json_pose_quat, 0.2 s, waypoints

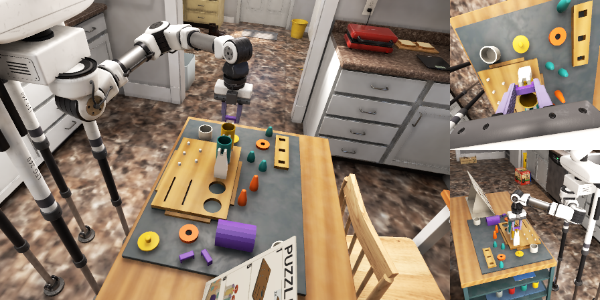R 672 122 168, 0 0 -100, 100 0 0, 35. Base. Camera 748 -619 672, -9 75 -66, 98 17 7
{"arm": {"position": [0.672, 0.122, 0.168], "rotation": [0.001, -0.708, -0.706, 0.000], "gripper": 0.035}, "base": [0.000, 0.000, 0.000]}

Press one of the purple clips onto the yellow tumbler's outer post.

{"arm": {"position": [0.672, 0.122, 0.165], "rotation": [0.000, -0.709, -0.705, -0.001], "gripper": 0.000}}
